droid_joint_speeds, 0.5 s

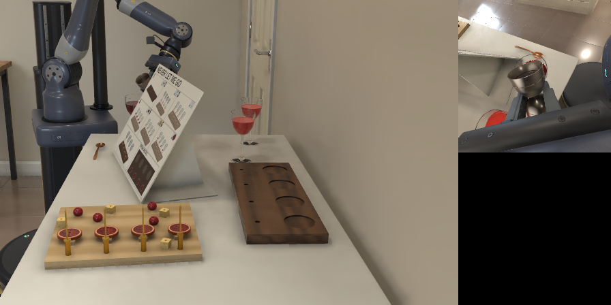R joints -57 30 87 -36 88 -50, 371 236 981, 31 -60 -74, -89 -45 -1, 28. Torso joints 442. Base. Camera 2107 -201 1348, -88 37 -31, 38 93 3

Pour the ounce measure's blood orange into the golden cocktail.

[-0.09, 0.03, -0.10, -0.21, 0.27, -0.04, 0.83, 0.000, 0.000, 0.000, 0.000]
